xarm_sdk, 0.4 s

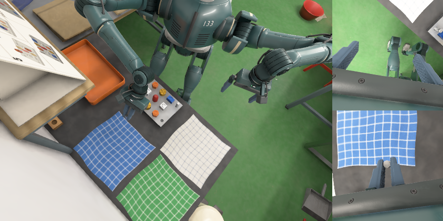R 561 -117 97, 49 -13 -87, -25 -97 0, 13. L 356 270 237, 0 0 -100, 0 -100 0, 110. Base. Camera 769 12 800, -39 2 -92, -33 93 16
right.set_servo_cartesian([561.2, -116.8, 96.9, 179.8, -30.1, -14.4])
right.set_gripper_position(97)
left.set_servo_cartesian([356.4, 269.7, 237.3, 180.0, 0.0, 0.0])
left.set_gripper_position(850)
base.move(0.0, 0.0, 0.0)

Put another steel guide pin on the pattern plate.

right.set_servo_cartesian([536.0, -27.7, 99.6, 180.4, -30.0, -11.0])
right.set_gripper_position(0)
left.set_servo_cartesian([356.3, 269.7, 237.2, 180.0, 0.0, 0.0])
